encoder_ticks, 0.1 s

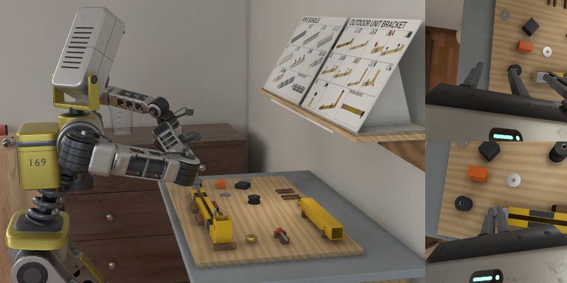R joints 73 -12 -82 89 -139 93 76, 414 179 865, 52 18 -84, 32 -95 0, 7. L joints 1 101 -3 128 -101 54 37, 419 346 912, 52 -7 -85, -12 -99 0, 56. Torso joints 318. Base. Camera 109 -1802 1431, 18 96 -21, 98 -18 -1
2883,1914,1113,3059,461,3106,2907,7,2056,3202,2014,3500,900,2667,2468,56,318,0,0,2048

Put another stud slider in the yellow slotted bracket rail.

2883,1924,1114,3073,463,3110,2908,0,2057,3202,2014,3501,899,2667,2468,56,318,0,0,2048
